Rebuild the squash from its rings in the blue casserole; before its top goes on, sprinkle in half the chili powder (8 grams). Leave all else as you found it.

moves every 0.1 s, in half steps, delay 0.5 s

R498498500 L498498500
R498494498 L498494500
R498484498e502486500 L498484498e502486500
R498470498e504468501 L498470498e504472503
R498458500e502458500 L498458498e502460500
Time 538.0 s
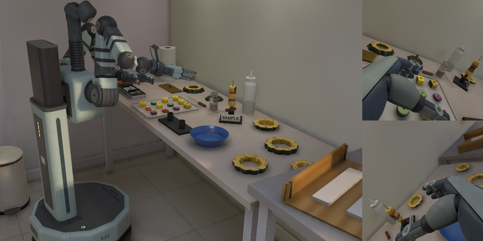C522 R504611665552524582582512444080t513490603i518589604m503590605r489590602e420567678 L453654767567522429427502431080t513510603i518411604m503411605r489410602e373591795

R498450500e497458504 L498450500e497452495
R498448500e495460505 L498448500e495450493
R498454498e499460504 L498454500e499456496
R498460498e502460500 L500458500e502460500
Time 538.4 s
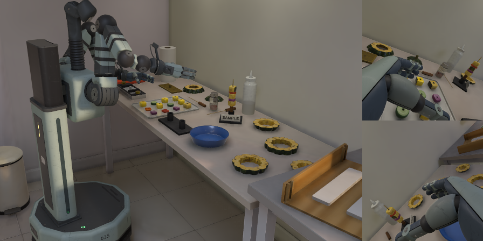C522 R504608665552525582582512444080t513490603i518589604m503590605r489590602e419566678 L452651767567522429427502431080t513510603i518411604m503411605r489410602e373589795

R498462500e502460500 L500460498e504462503
R498458500e502460500 L498458498e502460500
R498456498e502460500 L498458500e500460500
R498460498e502460500 L498460500e502462500
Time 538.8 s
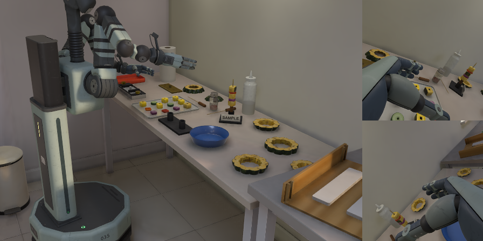C522 R504596665552525582582512444080t513490603i518589604m503590605r489590602e419554679 L452640767567522429427502431080t513510603i518411604m503411605r489410602e372576794

R498462500e502460500 L498462500e504464503
R498464500e504458499 L498462498e503464505
R498470498e509458495 L498470498e507472509
R498482498e507474497 L498482500e507484507
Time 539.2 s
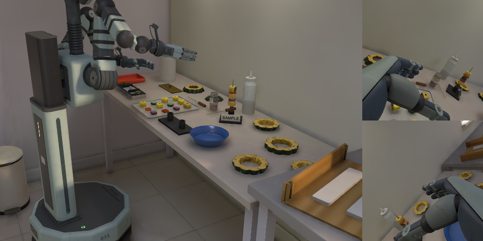C522 R504587665552525582582512444080t513490603i518589604m503590605r489590602e419545679 L453630767567523429427502431080t513510603i518411604m503411605r489410602e372567794

hold
hold
hold
L498498498
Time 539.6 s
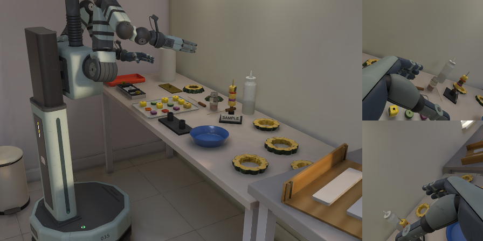C522 R504580665552525582582512444080t513490603i518589604m503590605r489590602e419536678 L452623767567522429427502431080t513510603i518411604m503411605r489410602e373559795

hold
B500499500
B500495498
B500489497
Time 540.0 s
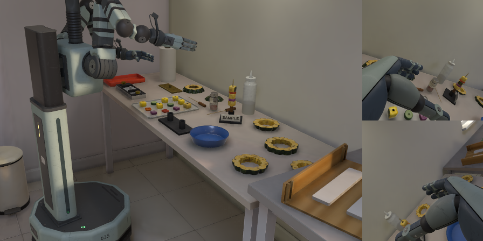C522 R504579665552525582582512444080t513490603i518589604m503590605r489590602e420535678 L453622767567522429427502431080t513510603i518411604m503411605r489410602e373559795

B501483495
B501478493
B501473491
B501468490
B501463489
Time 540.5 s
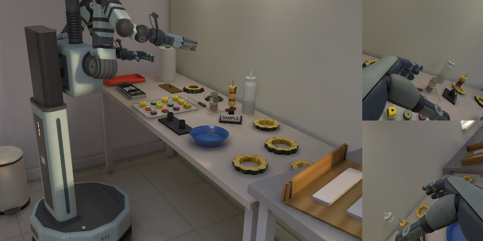C522 R505579664553525581582512444080t513490603i518589604m503590605r489590602e420535677 L453622766567522429427502432080t513510603i518411604m503411605r489410602e374559795

B501458488
B501454486
B501450484
B502446483
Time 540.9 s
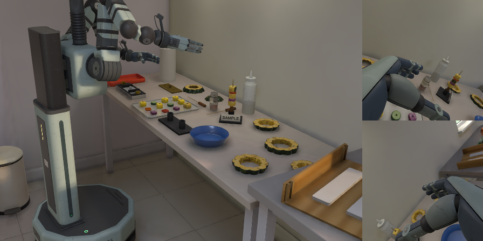C522 R511579653554525580580512442080t513490603i518589604m503590605r489590602e426535669 L462622756565522428425502433080t513510603i518411604m503411605r489410602e382559787

B502442483
B501440482
B501437481
B502435480
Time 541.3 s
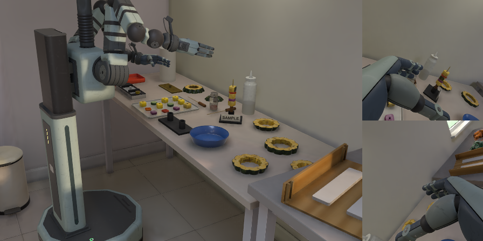C522 R523579629558525578578512438080t513490603i518589604m503590605r489590602e440535647 L479622734562522425422502437080t513510603i518411604m503411605r489410602e402559768

B502433479
B501431479
R498500498 B501430479
B502430478
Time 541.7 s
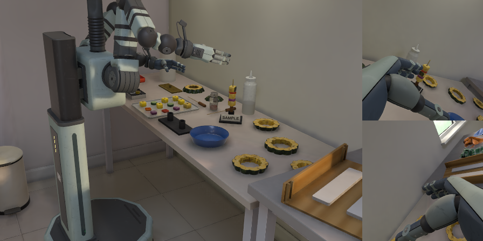C522 R537579600562525574574512434080t513490603i518589604m503590605r489590602e454535623 L498622707557522421419502441080t513510603i518411604m503411605r489410602e424559745

B502430478
B501431479
B501432479
B501433479
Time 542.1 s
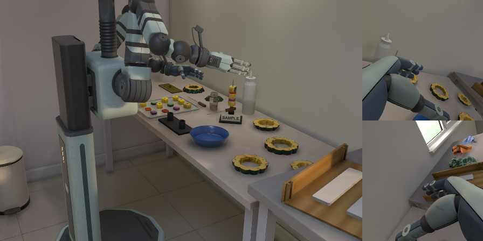C522 R550579565567525570570512429080t513490603i518589604m503590605r489590602e469535594 L519622675552522418415502447080t513510603i518411604m503411605r489410602e446559718

B501434480
B502436481
B502439481
B501442482
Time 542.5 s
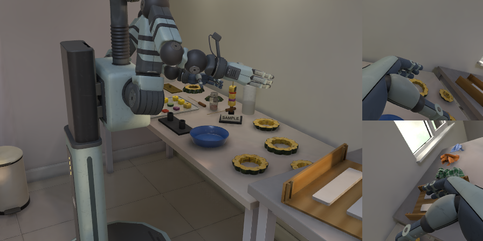C522 R560579534571525566565512425080t513490603i518589604m503590605r489590602e479535571 L535622645547523415412502452080t513510603i518411604m503411605r489410602e463559696

B501445483
B502449485
B502453486
B501457487
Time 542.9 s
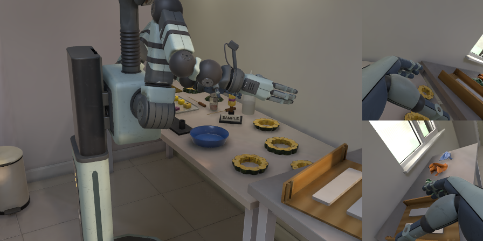C522 R568579499575524561560512421080t513490603i518589604m503590605r489590602e489535541 L550622613542523412410502457080t513510603i518411604m503411605r489410602e481559668

B501462488
B501467490
B501472491
B501477493
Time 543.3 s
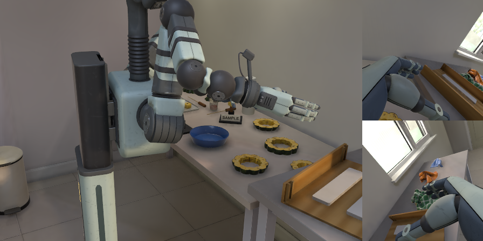C522 R573579468578524557556512418080t513490603i518589604m503590605r489590602e499535511 L562622582537523410407502462080t513510603i518411604m503411605r489410602e498559637

B500482494
R497498504 B500488496
B500494498
hold
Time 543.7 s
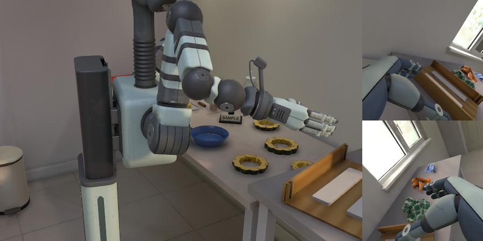C522 R576579450580525555553512416080t513490603i518589604m503590605r489590602e502535495 L568622564534523409406502466080t513510603i518411604m503411605r489410602e506559622

hold
hold
hold
hold
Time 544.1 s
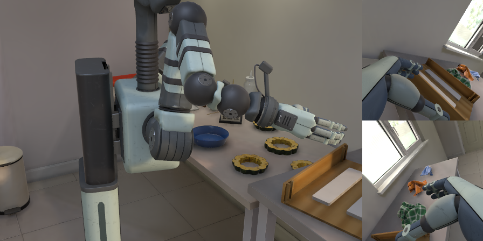C522 R576579443581524554552512416080t513490603i518589604m503590605r489590602e504535489 L570622557533523408406502467080t513510603i518411604m503411605r489410602e509559615

Lt500501500i500499500
Lt500505498i500494497m500497498r500499499
Lt498512494i500490495m500489495r500493497
Lt499517489i500483489m500486491r500488493
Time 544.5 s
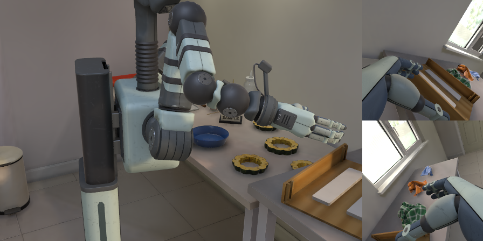C522 R576579444581525553552512416080t513490603i518589604m503590605r489590602e504535489 L570622558533522408406502467080t513510603i518411604m503411605r489410602e509559616

Lt500516488i500483488m500486490r500486491
Lt500510491r500486489
Lt501505495i500493493m500492494
Lt501502498i500496496m500495496r500494495
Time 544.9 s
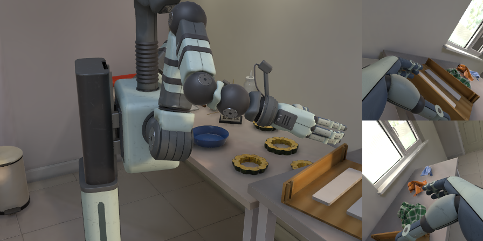C522 R576579443581525553552512416080t513490603i518589604m503590605r489590602e504535489 L570622558533522408406502467080t512515602i518408603m503407603r489408601e509559616

hold
L498500500i500499499
L502506498504502501500
L509516497508504501500e507504497
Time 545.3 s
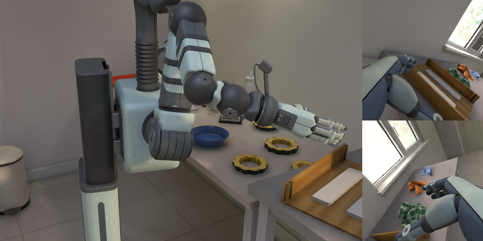C522 R576579443581525553552512416080t513490603i518589604m503590605r489590602e504535489 L570622558533522408406502467080t512530590i518393593m503394594r489393591e509559616

L515528494514506502500e510508500
L523542493521506505500e512510498
L531552495527508506500e517512493
L540558500531508507500e522516491
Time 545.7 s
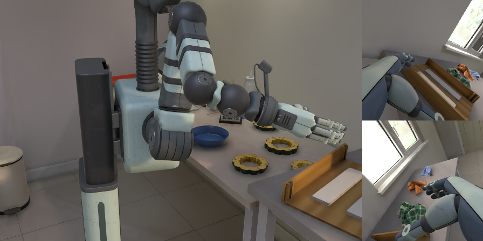C522 R576579443581525553552512416080t513490603i518589604m503590605r489590602e504535489 L570623558532524408405502467080t513531589i518390590m503390591r489389588e510559615

L550562506535504507500e524518490
L559562513537500508500e526520488
L566558520537498508500e528522488
L572550529537492508500e528524488
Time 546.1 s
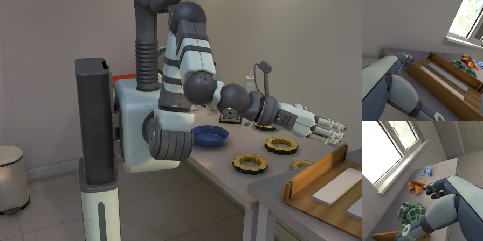C522 R576579444581525553552512416080t513490603i518589604m503590605r489590602e504535489 L576632556526538411404504473080t513531589i518390590m503390591r489389588e512561615

L577542538535486509500e526524486
L576532544533482509500e526526486
L570522547531478511500e524526486
L563514552527474510500e523524485
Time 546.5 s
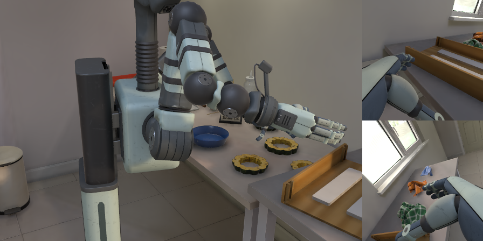C522 R576579443581525553552512416080t513490603i518589604m503590605r489590602e504535489 L589647559522562425403505476080t513531589i518390590m503390591r489389588e518565612

L553508553521470509500e522524487
L541502551517470509500e520524489
L529500547513472510500e516520488
L520500540509476509500e514518490
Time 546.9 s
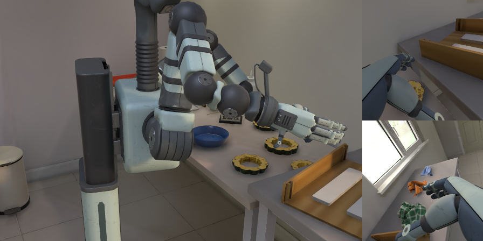C522 R576579443581525553552512416080t513490603i518589604m503590605r489590602e504535489 L606655569525580445406505465080t513531589i518390590m503390591r489389588e524571610

L513498532507480507500e511516492
L509498524505484505500e509512491
L504498515504490503500e507508495
hold
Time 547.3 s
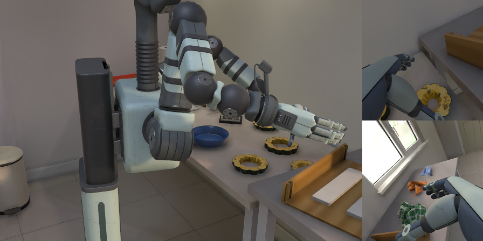C522 R576579443581525553552512416080t513490603i518589604m503590605r489590602e504535489 L616657580528587460415504448080t513531589i518390590m503390591r489389588e527575608

hold
hold
hold
L496498499
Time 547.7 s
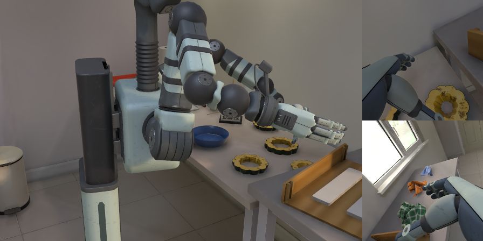C522 R576579443581525553552512416080t513490603i518589604m503590605r489590602e503535489 L619657586528590468423502437080t513531589i518390590m503390591r489389588e529578606

hold
L496496501
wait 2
L498512500t500499500i500502501r500501501
L498528500t500496504i500505504m500504504r500504504
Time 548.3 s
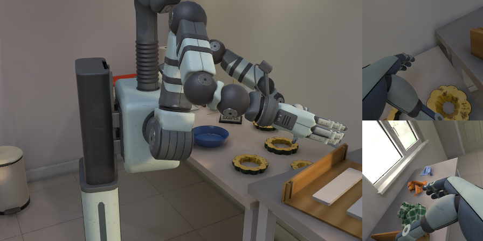C522 R576579443581525553552512416080t513490603i518589604m503590605r489590602e504535489 L619657587529591469423502436080t513531589i518390590m503390591r489389588e529578606

L498550500t500497502i500503502m500501500
L500562500500498500500t500488508i500508505m500504502
L498554500t500499500i500502501m500502501r500502501
L498534502t500498502i500502502m500501501
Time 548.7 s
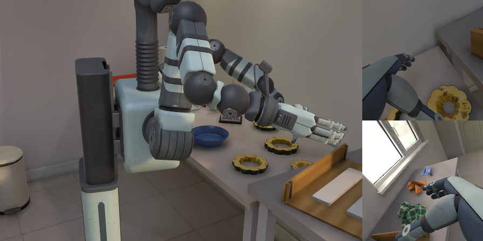C522 R576579443581525553552512416080t513490603i518589604m503590605r489590602e504535489 L619657587529591469423502436080t513531589i518390590m503390591r489389588e529578607

L496516499t500489506i500508504m500504502
L498502500t500502499i500499499m500501501
Lt500497502i500502501m500502502
Lt500507496i500494497m500499501
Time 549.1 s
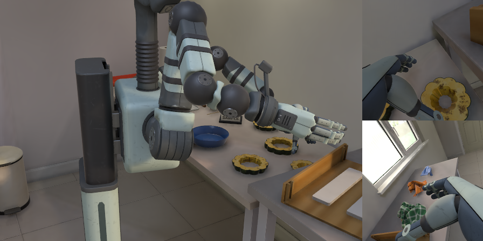C522 R576579443581525553552512416080t513490603i518589604m503590605r489590602e504535489 L619669587528591469424502435080t513524595i518397595m503393593r489393592e533585606

L498500500
L501508496m500499500
L505518491
L510530485
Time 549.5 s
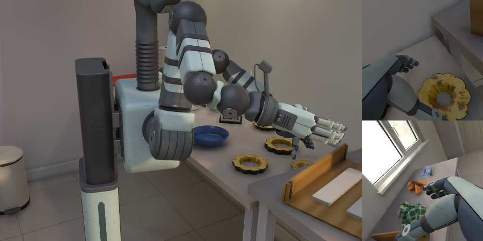C522 R576579443581525553552512416080t513490603i518589604m503590605r489590602e504535489 L619672587529591469424502435080t513521597i518399596m503395594r489394592e533587606

L511540481
L508542485500500498500
L505538493t500498501i500502501m500502501r500502501
L501530496t500495504i500505504m500506504r500505504
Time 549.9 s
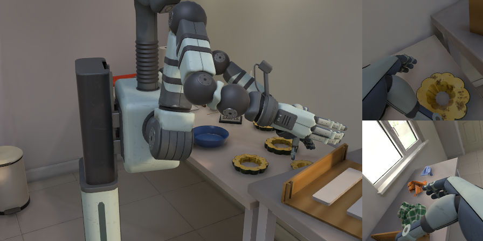C522 R576579443581525553552512416080t513490603i518589604m503590605r489590602e504535489 L619673586529591469424502436080t513526594i518395594m503394595r489394592e533588605

L498522500
L498510500t500497502i500504503
L498502500t500499500i500502501m501500500
Lt500498500i500504501m500501500
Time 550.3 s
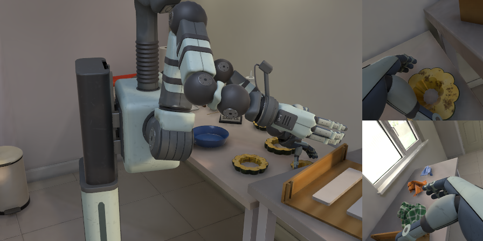C522 R576579443581525553552512416080t513490603i518589604m503590605r489590602e504535489 L622683582529591469424502436080t513526594i518395594m503395595r489394592e537596601

Lt500495502i500505502m500503501r500506504
Lt500495502i500505502r500507504
Li500504502
Li500504502m500502501
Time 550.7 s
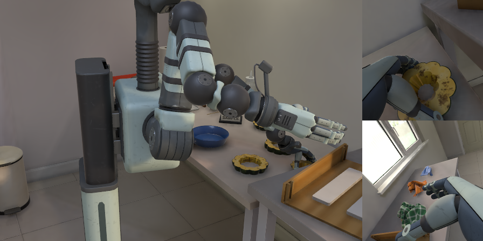C522 R576579443581525553552512416080t513490603i518589604m503590605r489590602e504535489 L622686582529591469424503435080t513522597i518400598m503400599r489399596e538599600

Lt500496502
Li500504502
Lt500496502i500505502m500502501
L498492500i499505503
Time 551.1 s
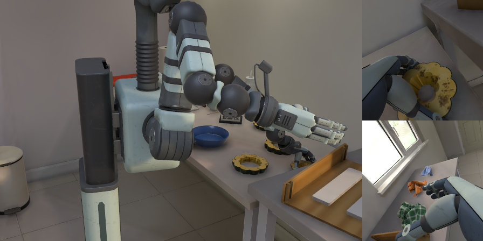C522 R576579443581525553552512416080t513490603i518589604m503590605r489590602e504535489 L622686582529591469424503435080t513519598i518403599m503403600r490404599e538599600

L498480502i499506503
L493462507498498500500t500496502m500501501
L481450515500494500500i500507503m500502502
L463446533500488500500t500495502m500502501
L442456550500480500500
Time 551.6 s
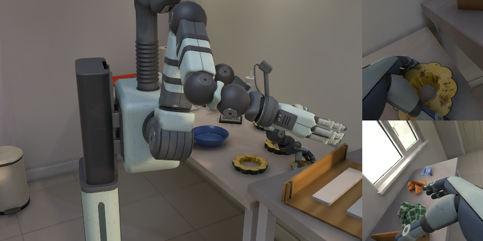C522 R576579443581525553552512416080t513490603i518589604m503590605r489590602e504535489 L622686582529591469424503436080t513517599i518403599m503405601r490405599e537599600

L429464564500474500500
L425468569500472500500
L422468571500472500500
L420470571500472500500e456472548
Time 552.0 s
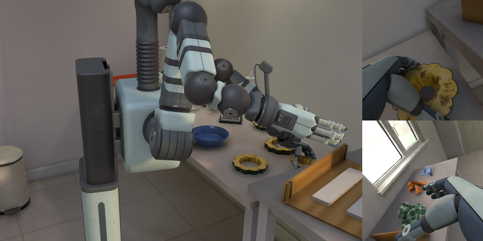C522 R576579443581525553552512416080t513490603i518589604m503590605r489590602e503535489 L619678585530590470426503433080t513518599i517404600m503406602r489405600e534590604

L420474571500472500500
L420478571500472502500
L420482571500470502500
L418488572500470500500
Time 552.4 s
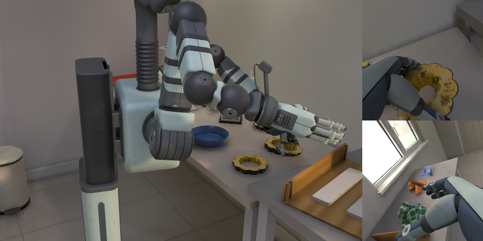C522 R576579443581525553552512416080t513490603i518589604m503590605r489590602e504535489 L604670599536590476440503420080t513517600i517404600m503407602r489405600e526580615

L418494572502472500500t499497501r500502501
L420500571502472502500
L420504571500472500500
L420506571500472500500e451510541
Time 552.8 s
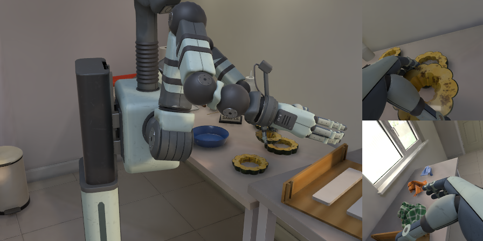C522 R576579444581525553552512416080t513490603i518589604m503590605r489590602e503535489 L587665615540590484459502409080t513516600i517404600m504407602r489405600e516575624

L423506569500472500500
L427506564500474500500
L442504550500480502500
L463502533502486502500
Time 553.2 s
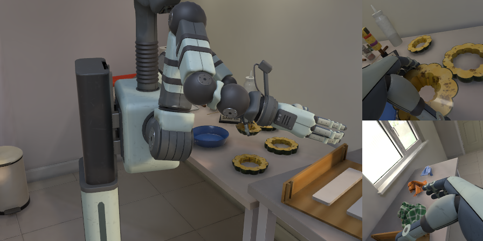C522 R576579444581525553552512416080t513490603i518589604m503590605r489590602e504535489 L569664632542590494480503402080t513516600i517404600m504407602r489406600e505573632

L479500517502492500500
hold
Lr501503501
hold
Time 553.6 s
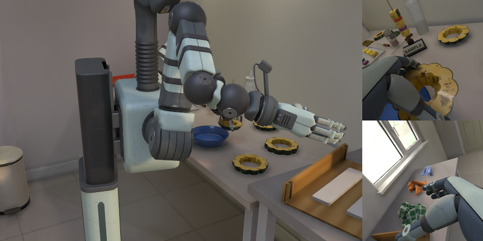C522 R576579444581525553552512416080t513490603i518589604m503590605r489590602e504535489 L555665646543590501499502400080t513516600i517404600m503407602r489406600e497575638

hold
hold
hold
hold
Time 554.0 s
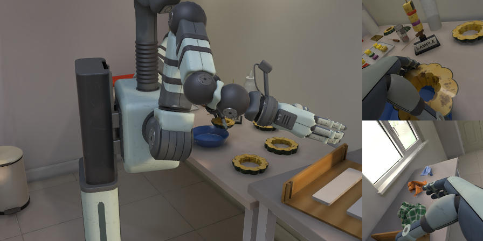C522 R576579444581525553552512416080t513490603i518589604m503590605r489590602e504535489 L549666650542590505505503400080t513517600i517404600m504407602r489406600e493576640

hold
L488500498
L474506500500500498500
L453516501503502494500
L441524501505502495500
L445532500503500494500
L458536500503500496500
L474538500e496534514
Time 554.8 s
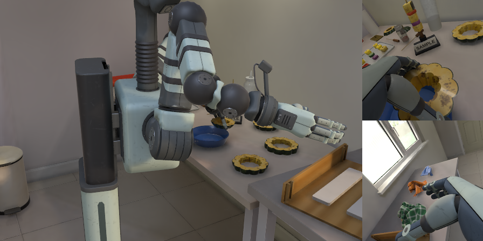C522 R576579444581525553552512416080t513490603i518589604m503590605r489590602e504535489 L549666650542591505505503400080t513517600i518404600m504407602r490406600e493576640

L488534498
L494530499500500498500
L496528499
L498524498
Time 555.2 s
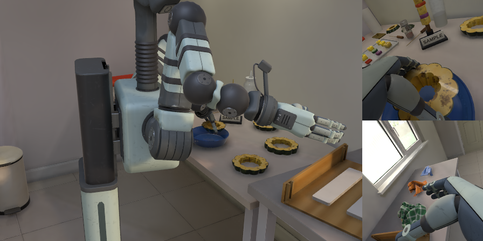C522 R576579444581525553552512416080t513490603i518589604m503590605r489590602e504535489 L537673651546588506505505400080t513517600i518404600m504407602r490406600e486582645

L500518498
L498510498
hold
hold
